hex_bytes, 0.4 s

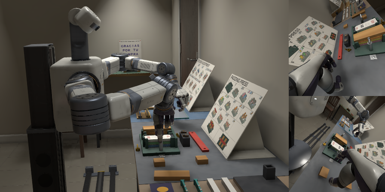R 44 414 1237, 1 100 1, 2 -1 100, 58, tips 15 10 124, 24 83 126, 6 83 126, -10 40 66, -22 39 60. L 148 440 1680, 0 100 -1, -56 0 83, 17, tips 17 -24 106, 17 -70 108, 6 -43 75, -10 -41 66, -21 -39 60. Base. Camera 1328, -1 21 98, 100 3 0

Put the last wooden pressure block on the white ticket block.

7754199D6806811860645800800800800800800800800800800800800800800800800800800800800800D2B800800800800800800800800800800800800800800800800800800
